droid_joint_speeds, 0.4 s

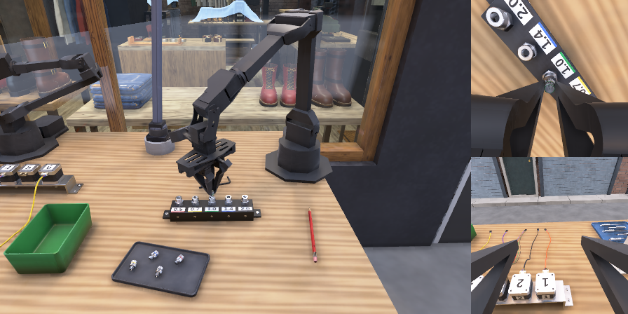R joints -72 -69 164 75 77 86, 268 -488 210, 96 10 -27, 12 -99 4, 66. L joints 42 6 114 0 61 -82, 320 238 69, 0 1 -100, 83 -56 -1, 11. Camera 889 355 476, -87 -9 -48, -10 99 1

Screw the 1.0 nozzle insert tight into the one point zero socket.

[0.00, 0.00, 0.00, 0.00, 0.00, 0.00, 0.00, 0.00, -0.02, 0.03, -0.01, -0.02, -2.11, 0.90]
